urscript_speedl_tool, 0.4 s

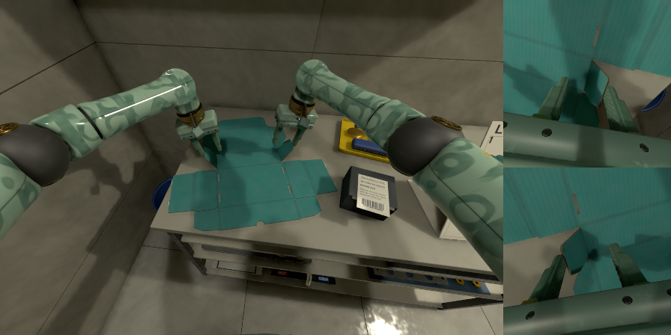R 110 436 481, -20 98 -2, -97 -20 -14, 60. L -132 436 446, 19 98 3, -97 19 -15, 48. Base. Head -2 50. Camera 515, 0 76 65, 100 0 0

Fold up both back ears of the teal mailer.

speedl(in_tool([0.001, 0.085, 0.042, -0.37, 0.00, 0.00]), a=5) # right
rq_move(185) # right
speedl(in_tool([-0.001, -0.085, 0.041, 0.39, 0.01, 0.01]), a=5) # left
rq_move(186) # left
set_base([0.000, 0.000, 0.000])
set_head([0.00, 0.00])
